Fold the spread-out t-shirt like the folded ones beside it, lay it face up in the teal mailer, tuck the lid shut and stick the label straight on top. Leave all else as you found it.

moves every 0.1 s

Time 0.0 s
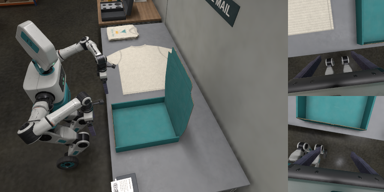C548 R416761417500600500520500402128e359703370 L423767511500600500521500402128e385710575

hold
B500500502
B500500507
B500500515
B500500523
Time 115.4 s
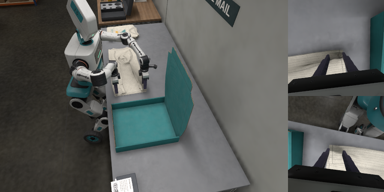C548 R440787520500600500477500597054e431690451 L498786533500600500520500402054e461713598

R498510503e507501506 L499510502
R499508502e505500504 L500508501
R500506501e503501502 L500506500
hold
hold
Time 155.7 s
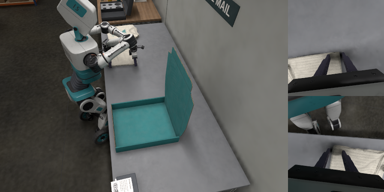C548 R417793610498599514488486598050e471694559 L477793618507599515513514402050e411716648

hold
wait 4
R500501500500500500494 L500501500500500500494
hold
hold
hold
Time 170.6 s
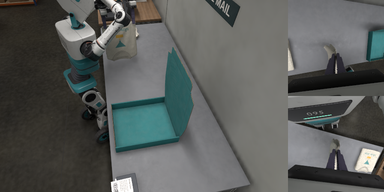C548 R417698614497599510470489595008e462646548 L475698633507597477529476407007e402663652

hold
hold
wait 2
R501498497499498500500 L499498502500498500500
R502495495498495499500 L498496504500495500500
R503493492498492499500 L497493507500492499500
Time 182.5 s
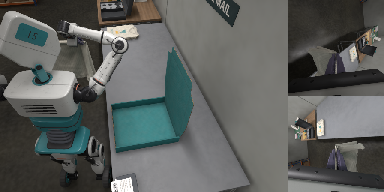C548 R396675523503574567497567426007e466644465 L336675525502574567503433574007e262644474

B500500439
B500500434
B500500430
B500500427
B500500424
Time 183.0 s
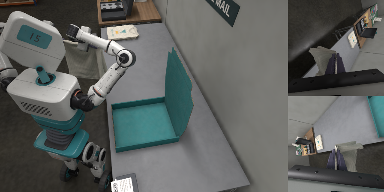C548 R423675510520574564478567429007e475644437 L365675528520574564522433571007e280644498

B500500422
B500500420
B500500418
B500500418
B500500418
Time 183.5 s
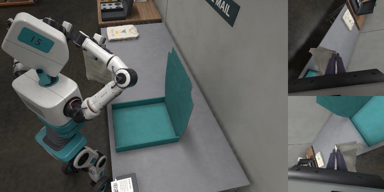C548 R449675487539574555457567440007e476644401 L399675522538574555543433561007e309644519

R500500499 B500500418
B500500419
B500500421
B500500423
B500500425
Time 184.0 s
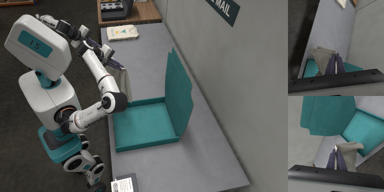C548 R466675457554574540441567456007e466644366 L429675505553574540559433545007e343644530

B500500428
B500500432
B500500437
R500500501 B500500442
B500500447
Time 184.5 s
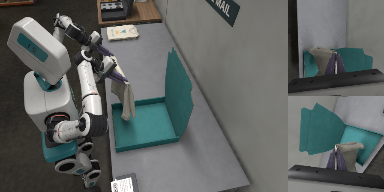C548 R473675429562574525431567472007e449644342 L450675485562574526569433528007e372644531

B500500452
B500500458
B500500464
B500500470
L500500501 B500500477
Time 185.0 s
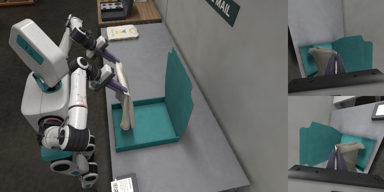C548 R473675412565574515428567483007e437644329 L459675471565574516572433517007e390644528

R500499501 B500500484
L499499501 B500500490
L499499501
hold
hold
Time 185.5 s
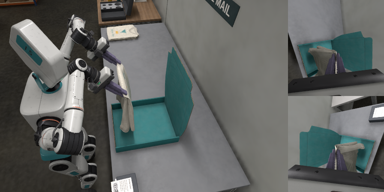C548 R473675408566574513427567485007e434644327 L461675468566574513573433515007e393644528

hold
hold
hold
hold
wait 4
R505500501 L505500501
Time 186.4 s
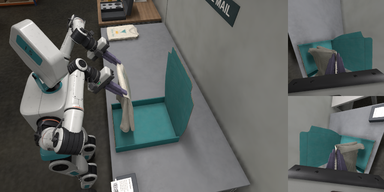C548 R473675408566574513427567485007e434644327 L461675468566574513573433515007e393644528

R511500501500500499500 L512500502500500499500
R519501502 L519500503
R525501503501500498500 L524501503501500498500
R529501505501500497500 L530502504501500497500
R532502505501500497500 L533502505501500497500
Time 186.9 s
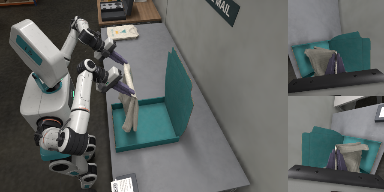C548 R484675410568572513429569486007e437646328 L472676469568572514571431514007e398646527

R533503506501500497500 L534502506501501497500
R533503505501500497500 L534503505500501497500e509505497
R533504505500500497500 L533504505500500497500
R532505505501500497500e507504506 L532504506501500496500
R532505506501500497500 L532505506
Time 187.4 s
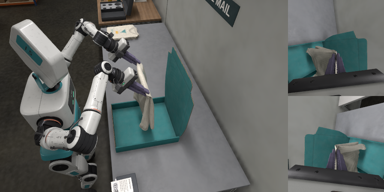C548 R503678413571569514432572487007e442650332 L491678472571569514568428513007e404650524

R531505506501500497500 L531505506501500497500
R532507506501500497500 L532507506500500497500
R532508506501500497500 L532508506500501497500
R533510507501500497500 L533510507501501497500e511507495
R534511507500500497500 L534511507501500497500
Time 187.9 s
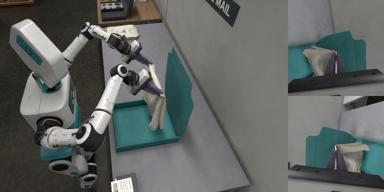C548 R521682416574566515435575487007e448654337 L509682476574566515565425512007e411654521

R533513506500500497500 L533513506500500497500
R531516506501500497500 L531516506500500497500
R528517506 L528518506501500497500
R525518506501500498500 L525518505
R521520504501500497500 L521520504500500498500e508510496
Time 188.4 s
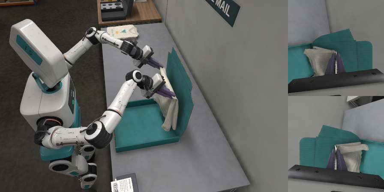C548 R538691420576563515438578488007e453661343 L526691479576563516562422512007e419661518

R517523503 L517522504500500498500e507510498
R512524502 L513523502e506511500
R509523502 L509524501e505510501
R505519501 L505519501
R503513501 L502513501
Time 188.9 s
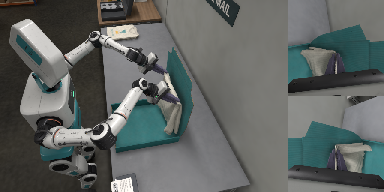C548 R544704421577562515439579488007e457667344 L533704480577562516561421512007e422666517

R501506500 L501507501
hold
hold
hold
hold
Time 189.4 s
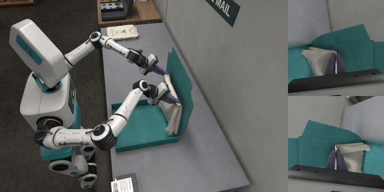C548 R544705421577562515440579488007e457668344 L533705481577562516561421512007e423667517

hold
hold
hold
hold
hold
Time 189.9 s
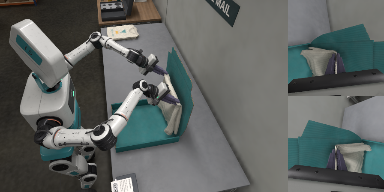C548 R544705421577562515440579488007e457668344 L533705480577562515561421512007e423667517

hold
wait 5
R498502500 L498502499
R496505499 L496504499
R494508498 L493507499
R492510499500500501500 L491510499
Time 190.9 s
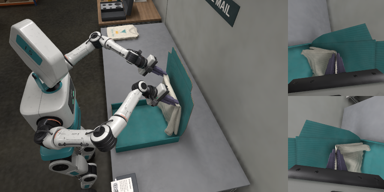C548 R543707420577562515440579488007e457668343 L531707480577562515561421512007e422668519

R490512498 L490512499500500501500
R488513497499500501500e498499494 L489513498
R487513497 L488513497500500501500
R487512498500500501500 L487513497
R487514498500500502500 L487513498499500501500
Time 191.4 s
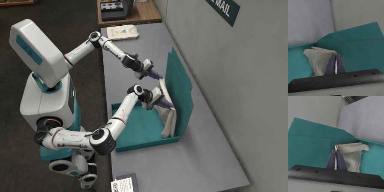C548 R536714419576563515438578488007e456669340 L525714479576563515562422512007e421669522

R487513497 L487514498499500502500e496499504
R487513497500500502500 L487513497500500502500e497499503
R487512497 L487512497500500502500e498502504
R487512497500500501500 L487512497e497503505
R487512497499500502500 L486513498500500502500
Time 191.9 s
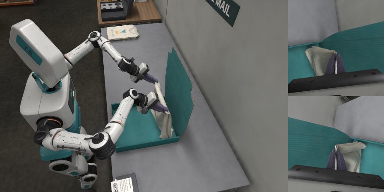C548 R529721418575565515436576487007e456671336 L518722477574565515564424513007e419670524

R487511498 L487511498
R489509498 L489509498e499507505
R492508498500501501500 L492507498500500501500e500510505
R495505499 L495504498e501509503
R497503500500500501500 L497503500500500501500
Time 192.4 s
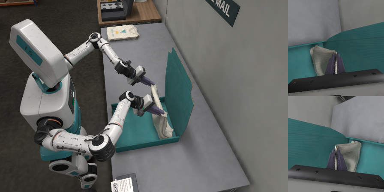C548 R524726417573567514435575487007e456672335 L512726476573567515565425513007e419674527

hold
L500500500
hold
hold
hold
hold
